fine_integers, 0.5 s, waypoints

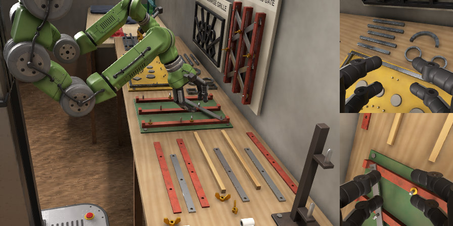R 526 -147 953, 51 -10 -85, -84 -28 -47, 36, tips 18 -26 147, 18 26 147, -18 26 147, -18 -26 147. L 531 361 1041, 62 45 -64, 32 -89 -31, 36, tips 18 26 147, 18 -26 147, -18 -26 147, -18 26 146. Base. Camera 131 -1098 1447, 27 84 -46, 96 -28 5
52570,-14651,95311,-22248,17152,-7092,3554,1842,-2578,14670,1842,2576,14662,-1842,2604,14697,-1842,-2561,14691,53104,36128,104070,-25064,-2597,-10170,3590,1842,2629,14681,1842,-2560,14659,-1842,-2560,14659,-1842,2622,14641,0,0,0

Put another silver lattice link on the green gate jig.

43324,-32827,94911,-21526,21167,-6497,3590,1842,-2642,14692,1842,2660,14674,-1842,2599,14691,-1842,-2550,14696,53176,36128,104032,-25052,-2593,-10159,3601,1842,2627,14686,1842,-2575,14693,-1842,-2575,14693,-1842,2554,14668,12,9,0
